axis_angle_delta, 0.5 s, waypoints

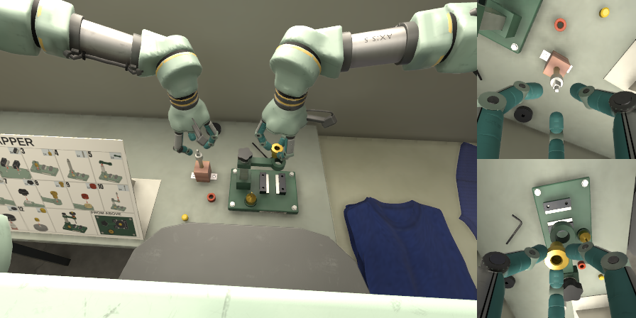R 436 -75 207, -1 1 -100, -76 65 1, 24, tips 0 -20 146, 19 10 146, -17 10 146. L 459 137 177, 0 0 -100, -86 51 0, 38, tips 0 27 146, 23 -13 146, -23 -14 147. Base. Head 3 56. Camera 98 4 654, 55 3 -83, 5 -100 0

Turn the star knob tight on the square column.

right position: -1.2 -1.0 -0.8; rotation: -0.44 -0.90 0.00 1.1; gripper: 0.9; thumb: 0.0 0.8 -0.3; index: -1.0 -0.5 -0.5; middle: 1.1 -0.6 -0.5
left position: -0.1 0.0 0.1; gripper: 3.8; thumb: 0.0 0.0 0.1; index: 0.0 0.0 0.1; middle: 0.0 0.0 0.0
base: 0.0 0.0 0.0
